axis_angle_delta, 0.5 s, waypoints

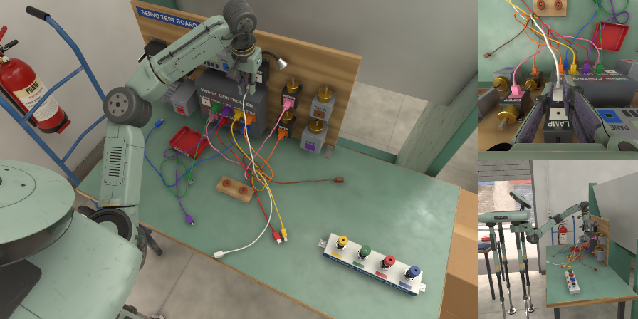R 796 -85 303, 9 0 -100, 0 100 0, 17. Base. Camera 140 -440 1008, 48 30 -83, 45 -89 -6

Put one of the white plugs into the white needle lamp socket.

position: 2.9 0.0 0.0; rotation: 0.00 0.00 1.00 1.5; gripper: 0.0
base: 0.0 0.0 0.0
